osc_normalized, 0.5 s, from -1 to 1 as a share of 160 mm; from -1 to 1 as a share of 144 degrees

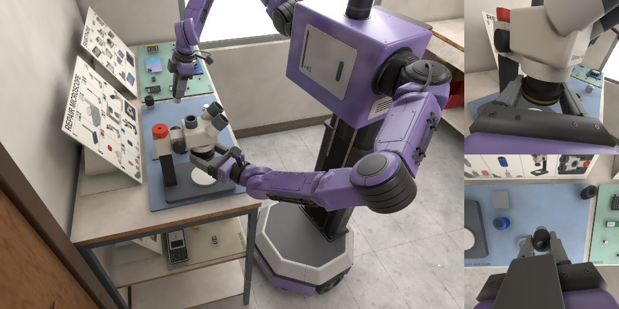R 455 -345 1006, 25 -7 -97, -8 -100 5, 34. L 496 -53 970, 42 -91 0, -91 -42 0, 71. Base. Camera 739 575 1607, -34 -63 -70, -88 48 0

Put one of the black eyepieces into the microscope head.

[-0.016, 0.726, 0.457, -0.020, -0.074, 0.002, 0.36, 0.000, 0.000, 0.000, 0.000, 0.000, 0.000, -0.31, 0.000, 0.000, 0.000]
